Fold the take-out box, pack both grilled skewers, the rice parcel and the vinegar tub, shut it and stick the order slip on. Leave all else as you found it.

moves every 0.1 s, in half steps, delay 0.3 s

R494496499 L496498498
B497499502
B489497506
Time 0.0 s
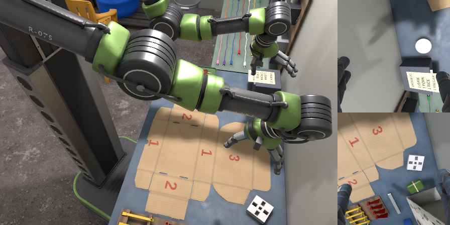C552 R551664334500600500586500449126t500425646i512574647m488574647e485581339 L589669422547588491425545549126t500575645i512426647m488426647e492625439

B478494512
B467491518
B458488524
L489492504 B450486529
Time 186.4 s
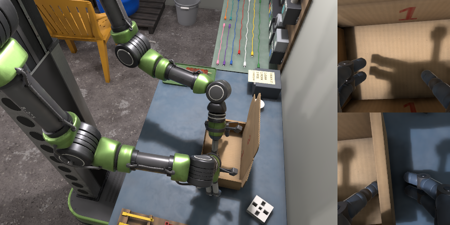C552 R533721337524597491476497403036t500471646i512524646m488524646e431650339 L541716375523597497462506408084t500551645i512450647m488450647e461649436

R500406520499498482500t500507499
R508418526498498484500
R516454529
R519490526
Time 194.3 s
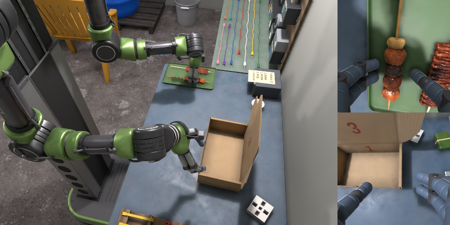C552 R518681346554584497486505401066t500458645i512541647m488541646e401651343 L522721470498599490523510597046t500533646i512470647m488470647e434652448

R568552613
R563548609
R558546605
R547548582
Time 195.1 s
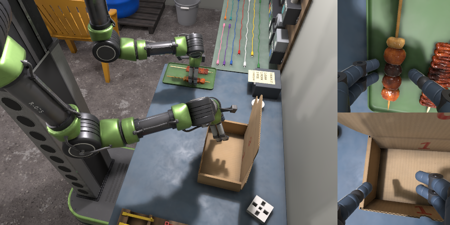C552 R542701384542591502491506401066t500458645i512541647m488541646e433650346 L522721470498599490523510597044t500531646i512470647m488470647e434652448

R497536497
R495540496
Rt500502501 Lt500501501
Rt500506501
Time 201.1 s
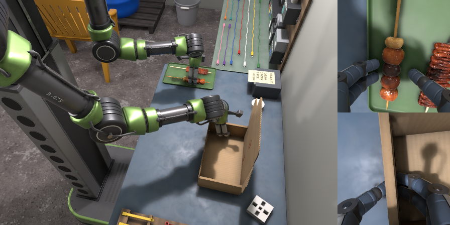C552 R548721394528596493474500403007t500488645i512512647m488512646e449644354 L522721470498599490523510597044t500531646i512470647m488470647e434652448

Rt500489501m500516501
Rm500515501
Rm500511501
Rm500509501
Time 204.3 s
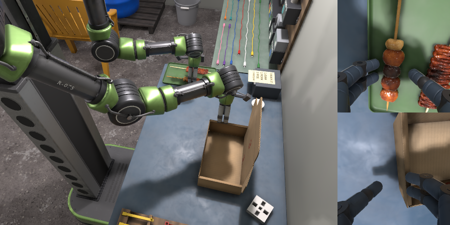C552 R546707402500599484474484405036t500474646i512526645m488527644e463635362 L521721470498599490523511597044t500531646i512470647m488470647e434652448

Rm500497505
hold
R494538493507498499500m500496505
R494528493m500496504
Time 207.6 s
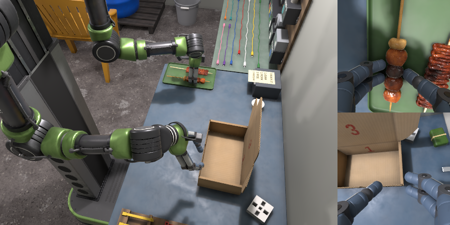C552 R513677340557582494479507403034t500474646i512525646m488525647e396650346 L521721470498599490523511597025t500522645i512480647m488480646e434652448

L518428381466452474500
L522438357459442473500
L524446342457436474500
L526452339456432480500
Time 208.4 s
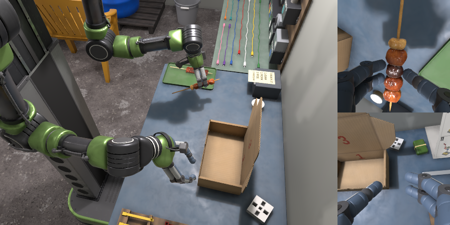C552 R507672329564577490478505403034t500474646i512525646m488525647e391649351 L528699436530590467482539590025t500522645i512480647m488480647e431652450

L553508333476428509500
L555510332480430515500
L556510330486430518500
L554510336491432520500
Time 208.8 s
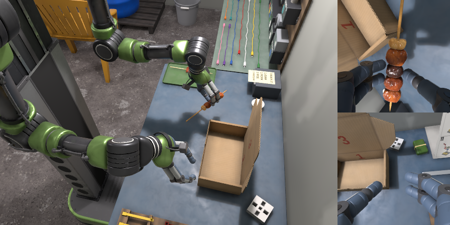C552 R507672329564577490478505403034t500474646i512525646m488525647e391649351 L535697411544583466453553570025t500522645i512480647m488480647e439652449

L547508357496442518500
L535504387499454517500
L520502430500472511500
hold
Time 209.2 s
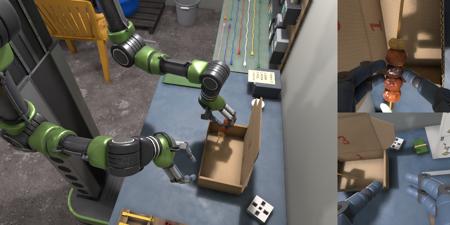C552 R507672329564577490478505403034t500474646i512525646m488525647e391649351 L545699384548585478425553540025t500522645i512480647m488480647e459649435

hold
hold
L499498502
hold
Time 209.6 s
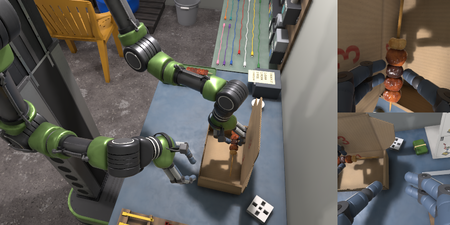C552 R507672329564577490478505403034t500474646i512525646m488525647e391649351 L550700369545588488415547523025t500522645i512480647m488480647e471643424

hold
hold
L499500502
L501500503
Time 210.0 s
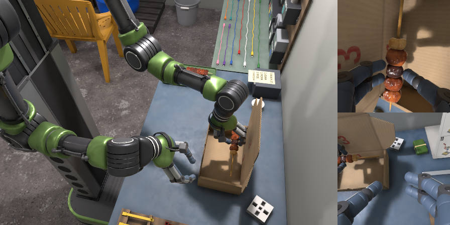C552 R507672329564577490478505403034t500474646i512525646m488525647e391649351 L550700369545588488415547523025t500522645i512480647m488480647e471643424

hold
hold
hold
L500526500
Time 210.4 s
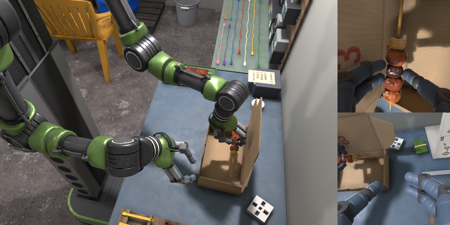C552 R507672329564577490478505403034t500474646i512525646m488525647e391649351 L550700369545588488415547523025t500522645i512480647m488480647e471643424

L503554499
L503574499
L504574500
L504568500
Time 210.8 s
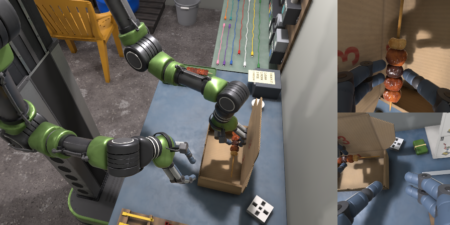C552 R507672329564577490478505403034t500474646i512525646m488525647e391649351 L551702369545588488415547523025t500522645i512480647m488480647e472643424

L504558500
L509544500
L514528498
L512514497
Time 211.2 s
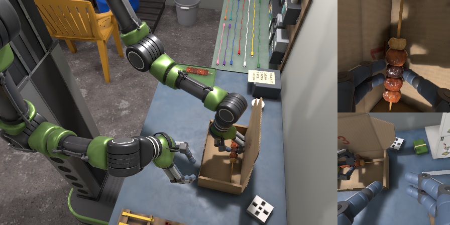C552 R507672329564577490478505403034t500474646i512525646m488525647e391649351 L552715368545588488415547523025t500522645i512480647m488480647e473641422

hold
hold
hold
L495498502t500495499i500506498m500506498
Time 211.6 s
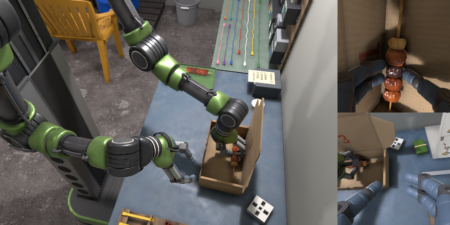C552 R507672329564577490478505403034t500474646i512525646m488525647e391649351 L554720368545588488415547523025t500522644i512479647m488479647e477639420

L492490503t500498500i500502500m500502500
L488466503t500501500i500499500m500499500
L487434505t500502500i500498500m500498500
L484404506t500503500i500497500m500497500
L483392514501502498500t500504500i500496500m500496500
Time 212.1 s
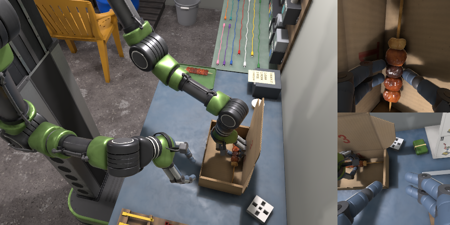C552 R507672329564577490478505403034t500474646i512525646m488525647e391649351 L554720368545588488415547523026t500522645i512479647m488479647e476639421

L474408554500516491500t500512500i500488500m500489500
L464436600500532485500t500509500
L454466642500546480500i500492499
L451482660505554478500
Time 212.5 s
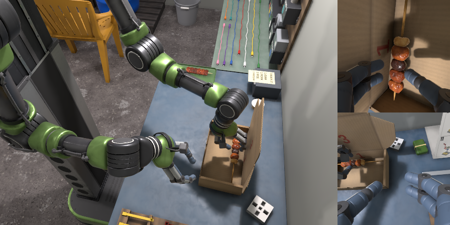C552 R507672329564577490478505403034t500474646i512525646m488525647e391649351 L551706369546588488415547523032t500526645i512476647m488476647e472642423

L449490668510558478500
L450492666515560481500
L450492666522560486500
L451494664527560488500
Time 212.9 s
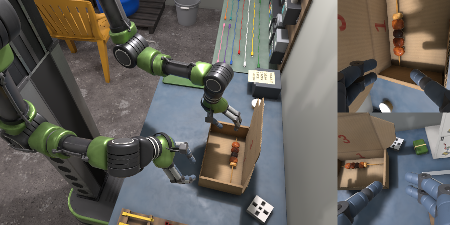C552 R507672329564577490478506403034t500474646i512525646m488525647e391649351 L544698391550583475430556544051t500534645i512466646m488466647e451651442

L453498665532560492500
L456504667536560498500
L463514665540560505500
L470526664542560510500
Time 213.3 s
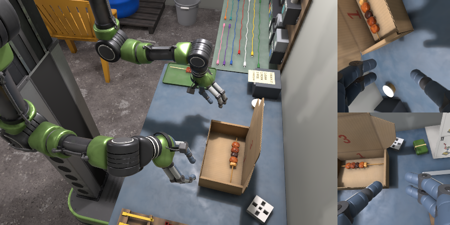C552 R507672329564577490478505403034t500474646i512525646m488525647e391649351 L537696415548581467452555568051t500534645i512466646m488466647e438652449

L475536664545560516500
L479538666547558521500
L479538664549556528500
L480538658549552533500
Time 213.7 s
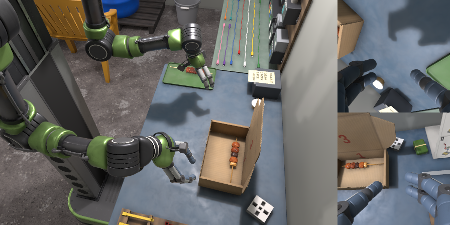C552 R507672329564577490478505403034t500474646i512525646m488525647e391649351 L531698443536588469480539590051t500534645i512466646m488466647e429651449

L483534635543544532500
L487526608533534528500
L492516567522522519500
hold
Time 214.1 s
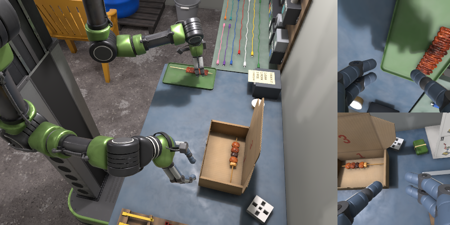C552 R507672329564577490478505403034t500474646i512525646m488525647e391649351 L527705470514598485508513599051t500534645i512466646m488466647e432652448

hold
L497500503
hold
hold
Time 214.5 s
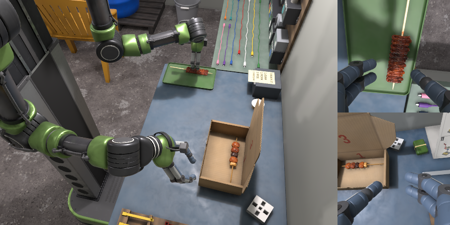C552 R507672330564577490478505403034t500474646i512525646m488525647e391649351 L525708484500600499523501597051t500534645i512466646m488466647e437652448

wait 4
L501522503500504500500
L504544506500508500500
L506556507500508500500
L504556506500506500500
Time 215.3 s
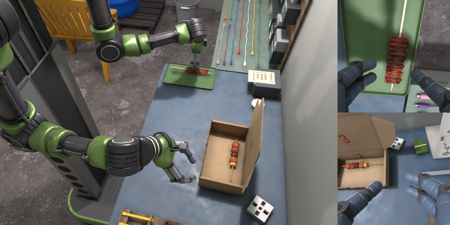C552 R507672329564577490478505403034t500474646i512525646m488525647e391649351 L525709485500600500523500597051t500534645i512466646m488466647e437652448

L503548503
L502540501
L500526500
Lt500502501
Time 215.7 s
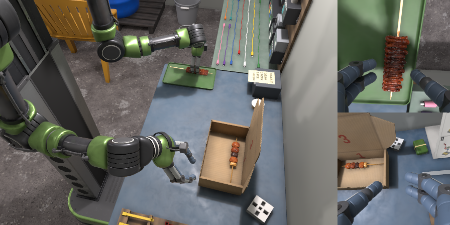C552 R507672329564577490478505403034t500474646i512525646m488525647e391649351 L526718486500600500527500596051t500534645i512466646m488466647e438652449

hold
hold
Lt500503502
hold
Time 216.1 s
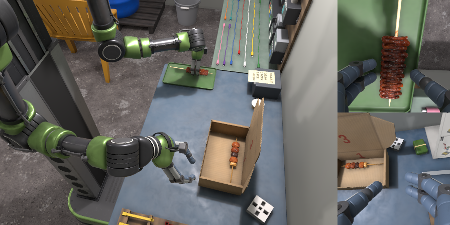C552 R507672329564576490478506403034t500474646i512525646m488525647e391649351 L526720486501600501527498596050t500533644i512466646m488466647e438652449

Lt500494501i500508500m500509499
Lt500489501i500512500m500513499
Li500512500m500512500
Lt500489500i500506500m500505500
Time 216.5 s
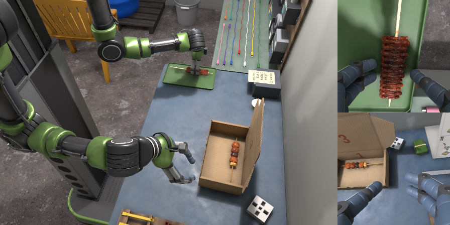C552 R507672329564576490478506403034t500474646i512525646m488525647e391649351 L526720486501600502527497596049t500533645i512467646m488467647e438652449

Lt500496500i500505500m500504500
Lt500497499i500501499m500502499
Lt500494499i500504499m500504499
hold
hold
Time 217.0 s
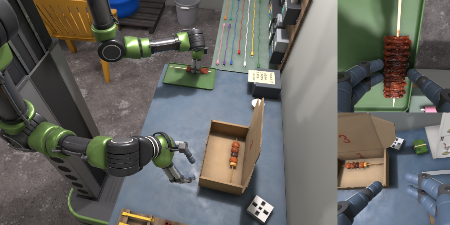C552 R507672329564576490478505403034t500474646i512525646m488525647e391649351 L526720487501600503527497596036t500530645i512476647m488477647e438652449

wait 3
L495500496
L495470496
L499440478489494495500
L504420443479482484500t500495499i500503499m500504499
L507422402468468473500t500495499i500504499m500505499
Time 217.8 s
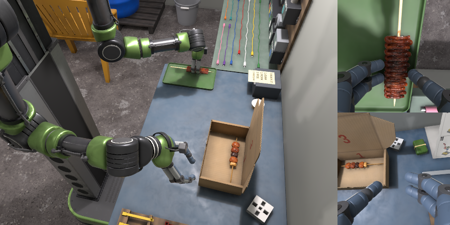C552 R507672329564576490478505403034t500474646i512525646m488525647e391649351 L526720486501600502527498596034t500530645i512478646m488479646e438652449

L510436371457456468500t500499501i500501501m500500501
L508458394466464474500t500501501i500499501m500499501
L505480439478478486500t500498500i500501500m500501500
Lt500499500i500501500m500499500
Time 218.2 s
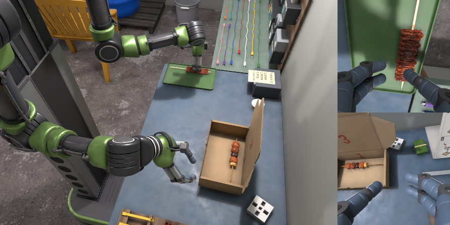C552 R507672329564577490478505403034t500474646i512525646m488525647e391649351 L528708475511599490516508598022t500522644i512481645m488483645e433652448

Lt500496499i500503499m500502499
Lt500500501i500499500m500499500
Lt500497500i500502500m500502500
L497498503t500507501i500492501m500492501
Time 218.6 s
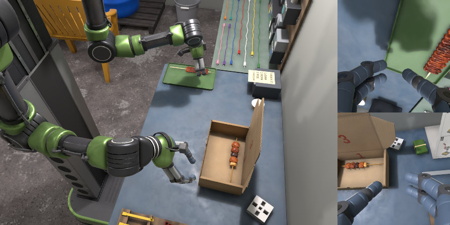C552 R507672329564577490478505403034t500474646i512525646m488525647e391649351 L529704465522596480505519598022t500521645i512481646m488483646e430652448

L495500511505504504500t500515501i500484501m500484501
L492504523508508506500t500516500i500483500m500483500
L491508535513512510500i500488500m500488500
L489510545516514514500i500495500
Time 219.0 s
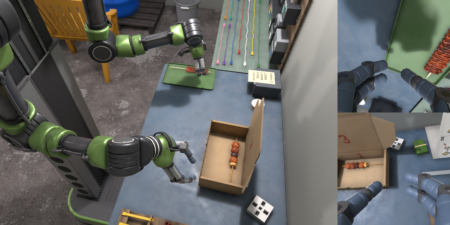C552 R507672329564577490478505403034t500474646i512525646m488525647e391649351 L529704465522595480504520598021t500520645i512482646m488482646e430652448

L488510552519516515500
L488510552519516517500
L487510553519518517500
L488510552519516515500
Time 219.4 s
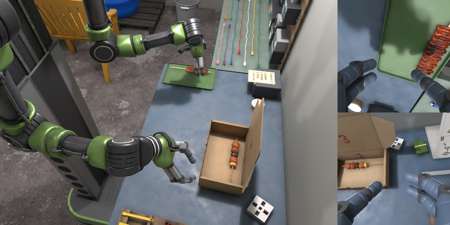C552 R507672329564577490478505403034t500474646i512525646m488525647e391649351 L527706470516598485509514599053t500536645i512466646m488466647e432652448

L490516548517514512500
L492520542513510510500
L497524531
L499522522
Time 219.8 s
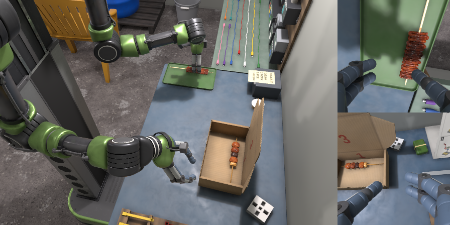C552 R507672329564577490478505403034t500474646i512525646m488525647e391649351 L525708480504600496519504598054t500536645i512465647m488465647e435652448

L500516511502502501500
hold
hold
hold
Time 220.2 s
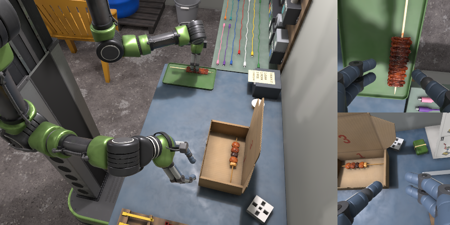C552 R507672329564577490478505403034t500474646i512525646m488525647e391649351 L525711485500600499523500597054t500536645i512465647m488465647e437652448

L498514499
L500530500
L501540498
L501538494
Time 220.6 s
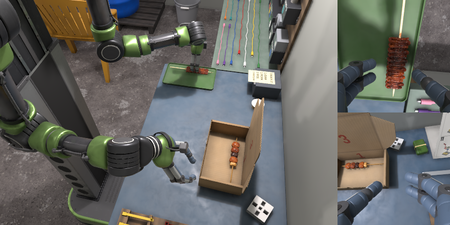C552 R507672329564577490478505403034t500474646i512525646m488525647e391649351 L525713486500600500523500597054t500536645i512465647m488465647e437652448

L499530488
L495522482
L492514479
L491512476
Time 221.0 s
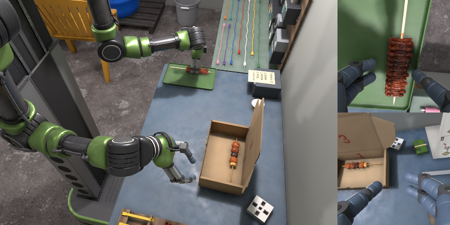C552 R507672329564577490478505403034t500474646i512525646m488525647e391649351 L525719485500600500523500597054t500536645i512465647m488465647e438652449

hold
hold
L497502497
hold
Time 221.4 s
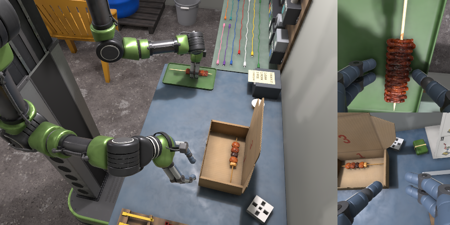C552 R507672329564577490478505403034t500474646i512525646m488525647e391649351 L524722482500600500523500597054t500537645i512465647m488465647e437652448

Li500499500
L498500499
Lt500492500i500508500m500508500
Lt500488500i500512500m500512500
Lt500488500
Lt500495500i500503500m500503500
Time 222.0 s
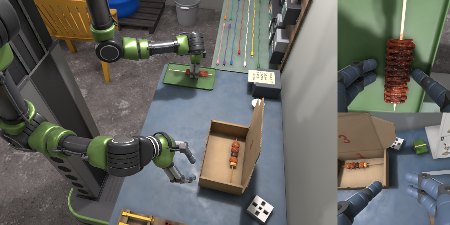C552 R507672329564577490478505403034t500474646i512525646m488525647e391649351 L524722481500600500523500597053t500536645i512466646m488466646e436652448

Lt500498499
Lt500495498i500504499m500502499
Lt500493497i500505498m500504498
Lt500493498
Lt500492498i500508498m500507498
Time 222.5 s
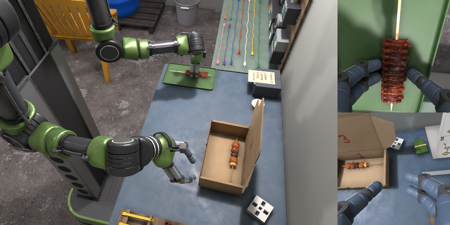C552 R507672329564577490478505403034t500474646i512525646m488525647e391649351 L524722481500600500523500597038t500529646i512473647m488473647e436652448

Lm500507499
hold
Li500507499m500506499
L498484499
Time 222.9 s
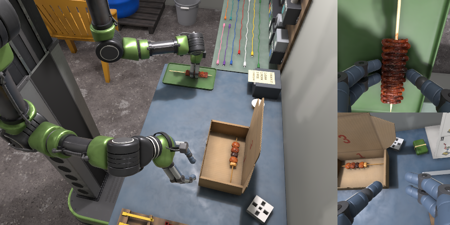C552 R507672329564577490478505403034t500474646i512525646m488525647e391649351 L524722481500600500523500597036t500527644i512473646m488474646e436652448

L498456499
L501430483494494493500
L505418450483482484500
L510422410472468474500
L513434379462458468500
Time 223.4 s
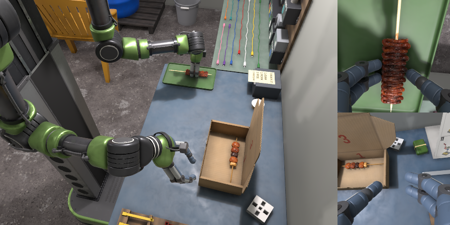C552 R507672329564577490478505403034t500474646i512525646m488525647e391649351 L524720481500600500523500597036t500527644i512474646m488474646e436652448

L515446358456450467500
L517454350454444471500
L518458346454442475500
L519458344455440482500
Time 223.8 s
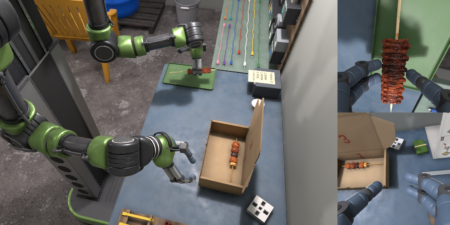C552 R507672329564577490478505403034t500474646i512525646m488525647e391649351 L527706465517598486506513599036t500527644i512474646m488474646e430652448

L520468342457440488500
L521480341459438493500
L522496339463438499500
L524506338467438505500
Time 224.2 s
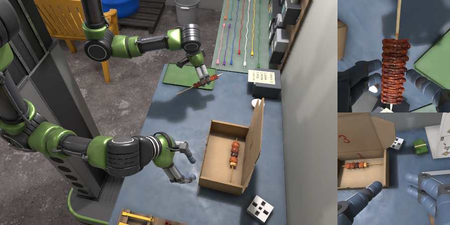C552 R507672329564577490478505403034t500474646i512525646m488525647e391649351 L530699443536589473481536591036t500527644i512474646m488474646e428651450

L525510336472438509500
L526512334476440514500
L526512334481440518500
L525512336487442520500
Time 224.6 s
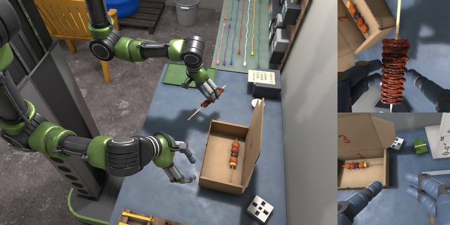C552 R507672329564577490478505403034t500474646i512525646m488525647e391649351 L534697416549582470452554569036t500527644i512474646m488474646e435652450

L523510350493446521500
L519508375496456518500
L512504414498470514500
L505500454499484508500
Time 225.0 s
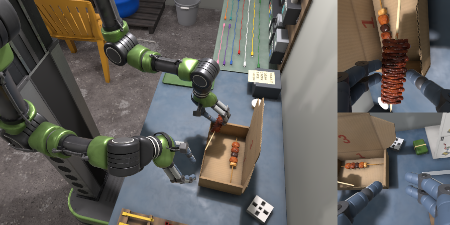C552 R507672329564577490478505403034t500474646i512525646m488525647e391649351 L539699388551583479428555542036t500527644i512474646m488474646e452651440

L501498483
hold
hold
hold
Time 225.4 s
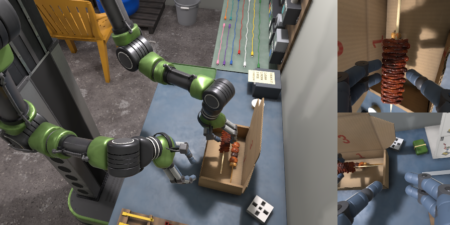C552 R507672329564577490478505403034t500474646i512525646m488525647e391649351 L542701371547587488416549524036t500527644i512474646m488474646e464646428

hold
hold
L499500502
L501500503
hold
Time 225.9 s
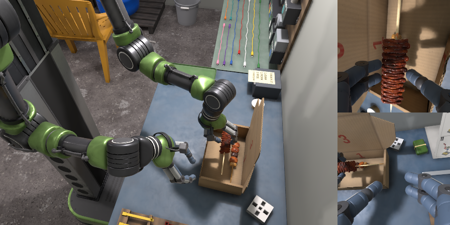C552 R507672329564577490478505403034t500474646i512525646m488525647e391649351 L542701371547588488416548524036t500527644i512474646m488474646e464646428

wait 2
L503524499505500518500
L507550499509500535500
L509568500511500540500
L506572501507500534500
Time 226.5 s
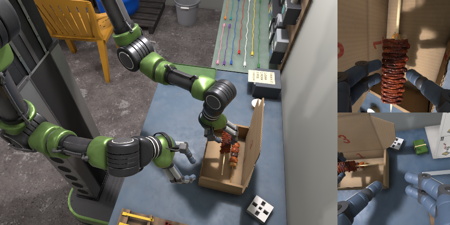C552 R507672329564577490478505403034t500474646i512525646m488525647e391649351 L542701371547588488416548524036t500527644i512474646m488474646e464646428

L499568502504500521500
L497560503
L503544499
L512528497
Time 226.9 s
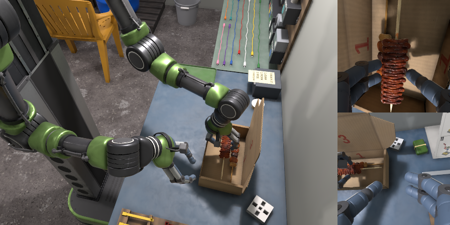C552 R507672329564577490478505403034t500474646i512525646m488525647e391649351 L544711370529595493408530526036t500527644i512474646m488474646e475640422

L522512495
L524508495
L520508496
hold
